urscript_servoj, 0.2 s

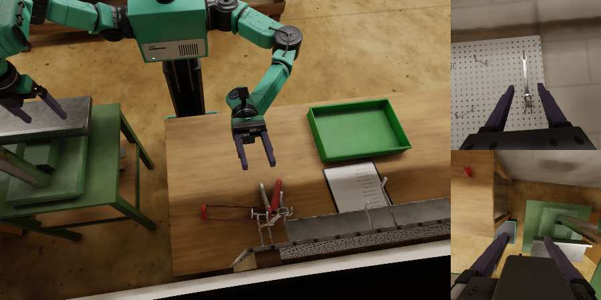R joints -26 138 44 73 130 -107 18, 459 -340 418, 0 0 -100, 0 -100 0, 80. L joints 94 50 -99 91 -30 -47 -62, 687 180 479, 95 0 32, -1 -100 1, 50. Torso joints 855. Camera 899 69 1018, -42 7 -90, 14 99 1
servoj([-0.4569, 2.4165, 0.7711, 1.2692, 2.2655, -1.8672, 0.3214]) # right
rq_move(0) # right
servoj([1.6459, 0.8739, -1.7247, 1.5936, -0.5157, -0.8188, -1.0887]) # left
rq_move(96) # left
set_torso([0.855])

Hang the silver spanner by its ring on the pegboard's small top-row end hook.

halt
